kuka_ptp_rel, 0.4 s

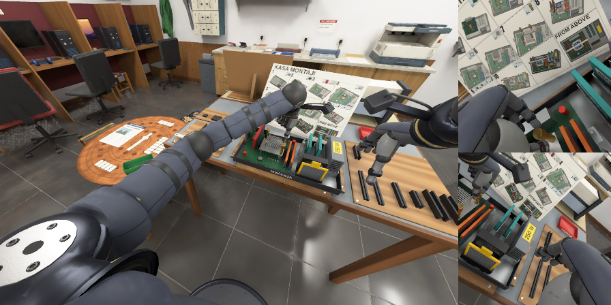R joints 105 47 -80 119 -105 92 -109, 499 -151 996, 0 0 -100, 100 0 0, 96, tips 15 -12 123, 21 106 124, 4 106 125, -13 107 122, -28 104 102. L joints 75 10 -55 70 35 -88 45, 697 48 890, 0 0 -100, -100 -2 0, 9, tips 16 -29 125, 16 -62 126, 7 -44 71, -10 -40 63, -21 -39 58. Torso joints 545. Base. Camera 125 36 1262, 66 32 -68, 44 -90 0

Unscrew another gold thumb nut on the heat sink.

L: GRIP(0.0)
L: SET_thumb({thumb_x -10.3, thumb_y -8.2, thumb_z -0.9})
L: SET_index({index_x 9.4, index_y 8.2, index_z -1.0})
